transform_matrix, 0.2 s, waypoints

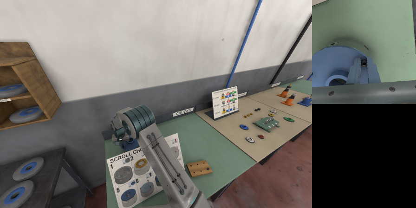R 523 352 90, 0 0 -100, -14 99 0, 12. Base. Camera 13 144 774, 85 -6 -53, -7 -100 0
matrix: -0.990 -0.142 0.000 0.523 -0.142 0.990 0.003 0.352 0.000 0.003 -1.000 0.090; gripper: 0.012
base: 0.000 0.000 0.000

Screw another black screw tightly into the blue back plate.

matrix: -0.928 0.372 0.001 0.523 0.372 0.928 0.002 0.352 0.000 0.003 -1.000 0.091; gripper: 0.000
